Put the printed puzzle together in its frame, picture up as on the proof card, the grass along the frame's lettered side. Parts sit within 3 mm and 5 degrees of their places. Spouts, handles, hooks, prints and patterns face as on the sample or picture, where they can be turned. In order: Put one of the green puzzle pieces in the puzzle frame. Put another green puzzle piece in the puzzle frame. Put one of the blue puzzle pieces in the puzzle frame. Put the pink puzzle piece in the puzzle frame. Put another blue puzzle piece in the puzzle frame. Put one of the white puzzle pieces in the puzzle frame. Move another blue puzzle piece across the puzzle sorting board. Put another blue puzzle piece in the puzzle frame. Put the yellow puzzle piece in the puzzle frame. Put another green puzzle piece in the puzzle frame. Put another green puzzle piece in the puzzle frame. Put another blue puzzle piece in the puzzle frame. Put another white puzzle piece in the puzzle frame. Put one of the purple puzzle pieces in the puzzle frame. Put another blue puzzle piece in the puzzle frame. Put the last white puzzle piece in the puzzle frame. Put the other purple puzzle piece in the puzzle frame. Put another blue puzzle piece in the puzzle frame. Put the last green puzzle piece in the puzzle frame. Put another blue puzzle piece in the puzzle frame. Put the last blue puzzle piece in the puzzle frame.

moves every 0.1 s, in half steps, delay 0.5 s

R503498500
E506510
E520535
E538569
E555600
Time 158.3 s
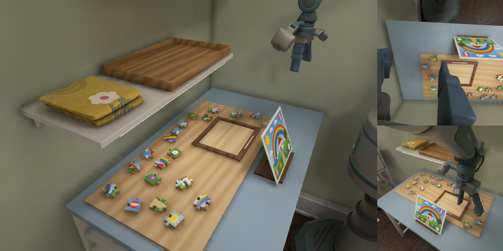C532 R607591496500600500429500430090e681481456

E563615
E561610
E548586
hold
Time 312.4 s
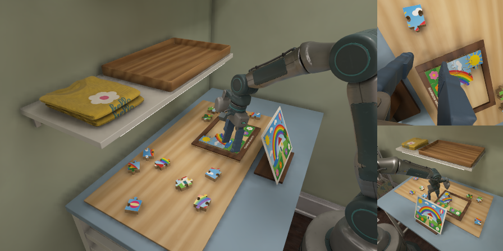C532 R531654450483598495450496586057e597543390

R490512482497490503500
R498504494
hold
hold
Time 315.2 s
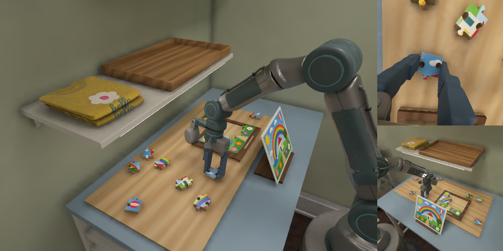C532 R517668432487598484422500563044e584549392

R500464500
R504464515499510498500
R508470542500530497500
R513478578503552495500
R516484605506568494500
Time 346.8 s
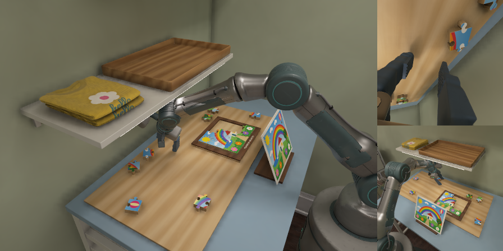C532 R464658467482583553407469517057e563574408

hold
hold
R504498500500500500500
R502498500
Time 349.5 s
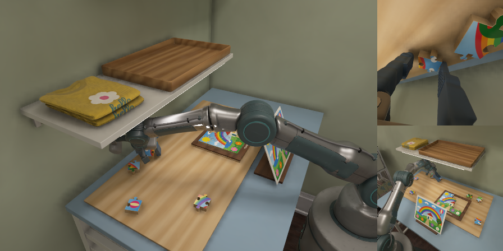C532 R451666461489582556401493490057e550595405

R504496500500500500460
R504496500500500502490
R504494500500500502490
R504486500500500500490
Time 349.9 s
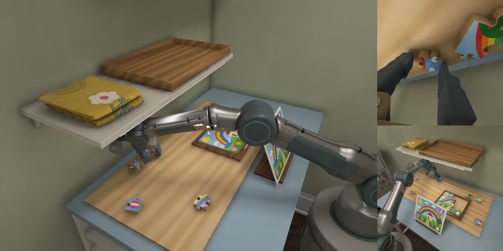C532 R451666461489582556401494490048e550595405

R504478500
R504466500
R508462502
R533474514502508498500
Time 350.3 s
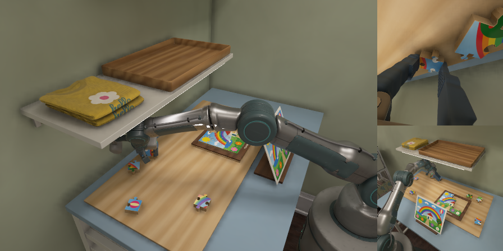C532 R451666461489582556401493490044e550594405

R564490532502516496500
R598496552502522496500
R619492564502528496500
R630490569502530498500
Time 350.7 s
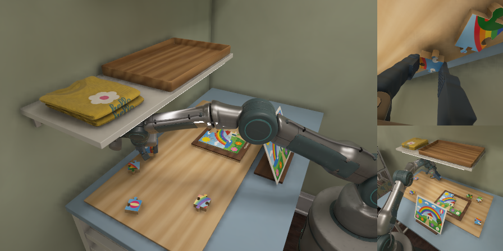C532 R451660461489582556401493490044e551593405

R629490569500530498500
R628490571500530498500
R627488573500530498500
R626490574502530500500
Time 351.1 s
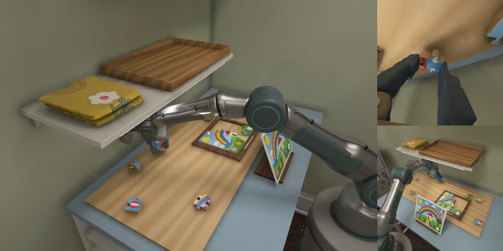C532 R472659472501581558400496507044e558581408

R625490573502530499500
R620492571501530502500
R610494568499526503500
R582498552497520504500
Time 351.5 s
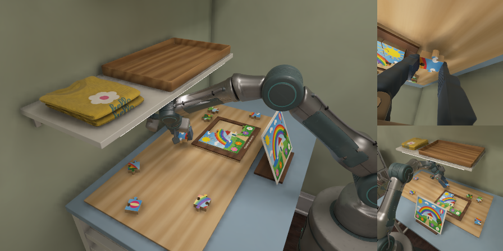C532 R495658485512581557403496525044e569569414

R550500530499512503500
R523500512
R508498502500502500500
hold
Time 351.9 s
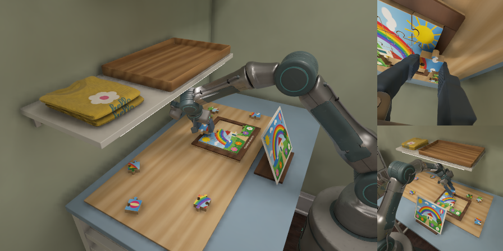C532 R519657500521581554410494544044e579563421

hold
hold
hold
hold
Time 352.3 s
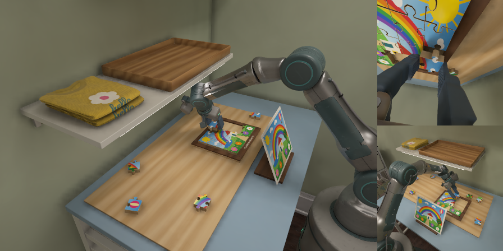C532 R526657504523582552413493549044e582562423

R500498500
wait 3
R502506499501498502500
R502516499
R502514499
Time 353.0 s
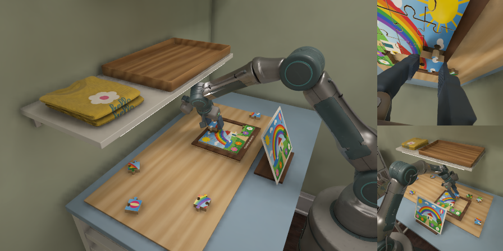C532 R526657504524582552413494549044e582562424

R500506500
R502500499
hold
R503500498
R503498498
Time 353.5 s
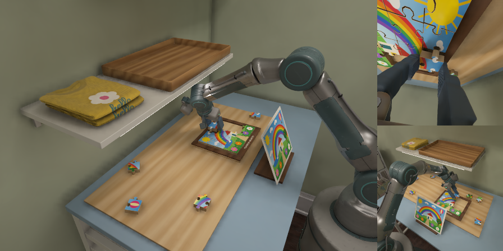C532 R526660504523582553413493549044e581562424

R504498500
hold
R502498503
R499496503
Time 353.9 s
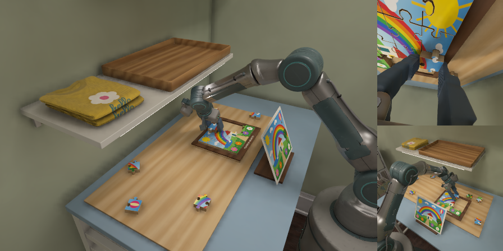C532 R526661504523582552413493549044e581563424

R499498498
hold
hold
R504498500
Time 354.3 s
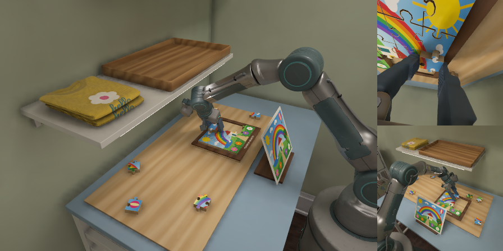C532 R526661504523582552413493549044e581563424

hold
hold
hold
R502498499500500500513
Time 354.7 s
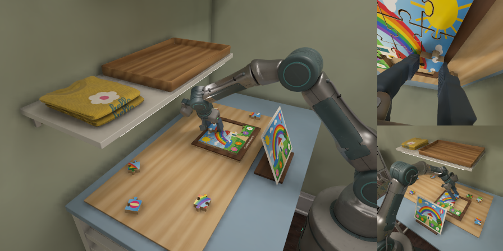C532 R525661504523582553413493549044e581563424

hold
hold
hold
hold
hold
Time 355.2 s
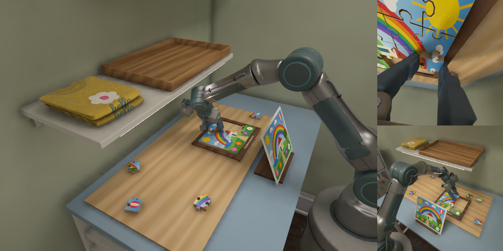C532 R526661504523582552413493549044e581563424

R503492501
R501482502
R504478510497492499500
R508484521493480500500
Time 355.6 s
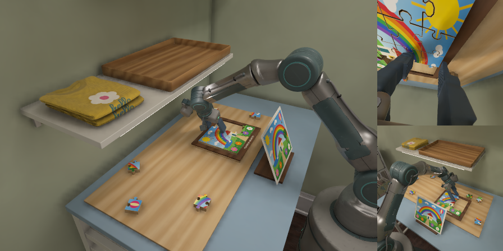C532 R526661504523582552413493549057e581563424

R514492540486468496500
R518496556482456496500
R516502565480450493500
R519502567484450495500
R519506566485450495500
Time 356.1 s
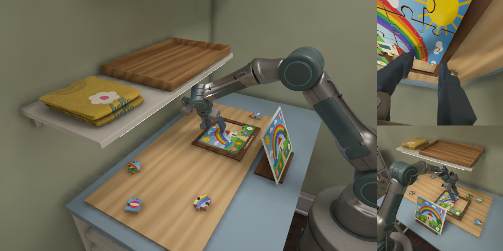C532 R526658505521583552411494545057e583561424

R518504562487450495500
R516506560488452496500
R513506559488452495500
R512506559489452496500
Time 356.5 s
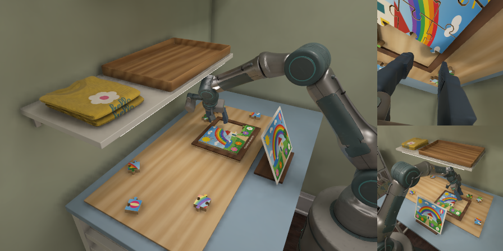C532 R529658517509588546401502516057e589561432

R510504556490450497500
R508502554491448497500
R502502552488446497500
R493500547488446497500
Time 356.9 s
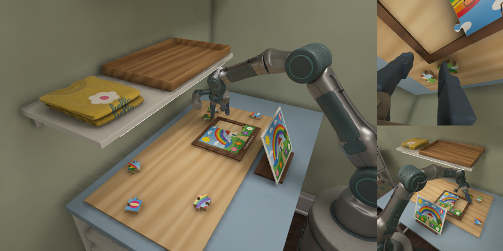C532 R533660532496593537403505477057e593565441

R486498537488446496500
R482494521488454495500
R483492505492472497500
R489494496496488498500
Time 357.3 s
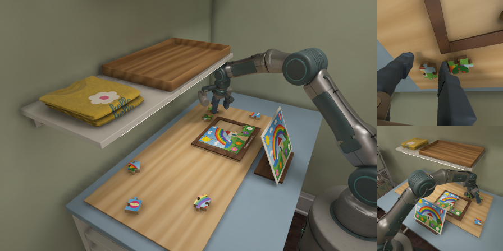C532 R534661543487596526418504443057e595573451

R495494494
hold
hold
R500498497500500500500
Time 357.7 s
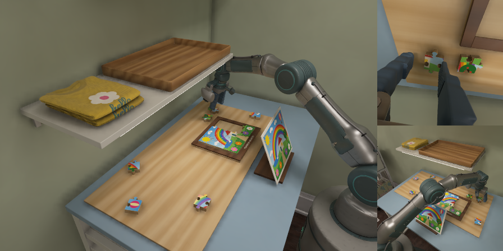C532 R531661549483598514439501421057e592587461

hold
R500502497
R500512497
R500522497
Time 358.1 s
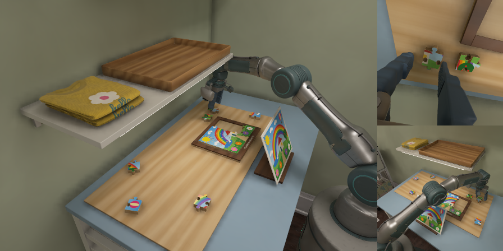C532 R530661549483598512441500419057e592588461

R500526497
R502522496
R500520497
R502520499
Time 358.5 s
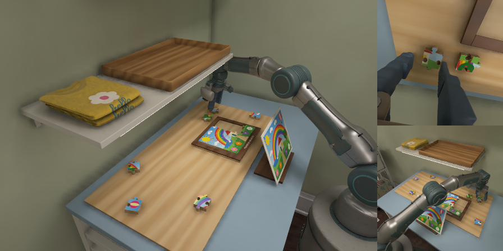C532 R530662549483598512441500419057e592588461

hold
R502494496
hold
hold
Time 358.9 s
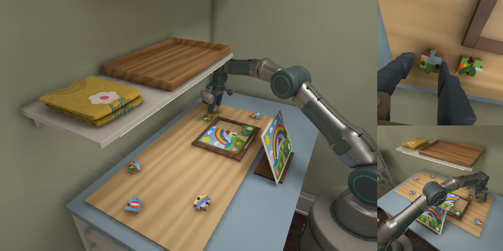C532 R530667549484598512441500419057e591589462

hold
hold
R499496496
hold
